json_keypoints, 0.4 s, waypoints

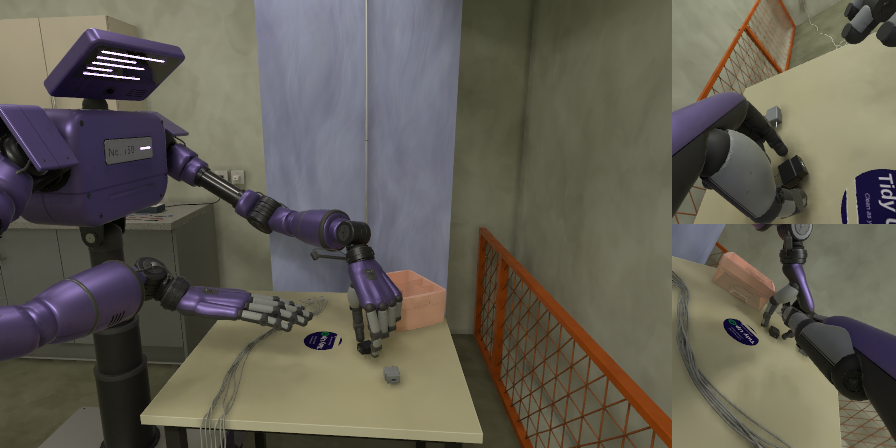R 560 -239 818, 32 8 -94, 91 24 33, 52, tips 97 182 130, 46 251 169, 7 269 178, -30 253 170, -70 215 149. L 884 -110 781, 0 0 -100, -48 88 0, 43, tips 26 -34 218, 26 -130 220, 11 -76 130, -17 -70 116, -37 -68 104. Camera 920 -1317 1430, -10 97 -23, 99 10 -2
{"right": {"points": [521.6, -249.0, 931.7, 527.1, -247.5, 806.5, 593.0, -230.2, 830.4], "thumb": [96.8, 181.7, 129.9], "index": [46.5, 251.3, 169.2], "middle": [7.1, 268.9, 178.3], "ring": [-30.4, 253.5, 170.3], "little": [-70.2, 214.8, 149.4]}, "left": {"points": [883.9, -109.5, 901.1, 868.4, -81.8, 781.1, 898.8, -137.3, 781.1], "thumb": [26.0, -33.7, 217.8], "index": [26.3, -130.1, 219.7], "middle": [11.1, -76.2, 130.1], "ring": [-17.1, -70.2, 115.8], "little": [-36.9, -68.0, 104.4]}}

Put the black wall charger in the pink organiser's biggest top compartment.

{"right": {"points": [521.4, -249.1, 931.8, 527.1, -247.5, 806.6, 592.7, -230.2, 830.5], "thumb": [96.8, 181.7, 130.0], "index": [46.5, 251.4, 169.1], "little": [-70.2, 214.9, 149.2]}, "left": {"points": [882.4, -109.9, 899.6, 867.0, -82.1, 779.7, 897.4, -137.4, 779.6], "thumb": [26.4, -34.2, 217.3], "index": [26.5, -129.4, 219.2], "middle": [11.0, -76.7, 129.5], "ring": [-17.2, -70.4, 115.2], "little": [-37.1, -67.9, 104.6]}}
